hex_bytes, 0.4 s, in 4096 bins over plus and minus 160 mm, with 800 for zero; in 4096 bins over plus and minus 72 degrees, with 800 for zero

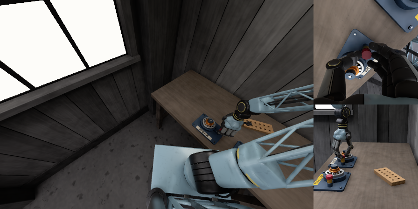R 493 742 304, -1 100 -4, -31 -4 -95, 27, tips 0 -24 175, 30 16 176, 0 27 179, -30 16 176. Base. Camera 1689, 0 81 59, 100 0 0

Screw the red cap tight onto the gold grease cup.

7FF8068308497F294BEBB800800800800800800800800800800800800800800800
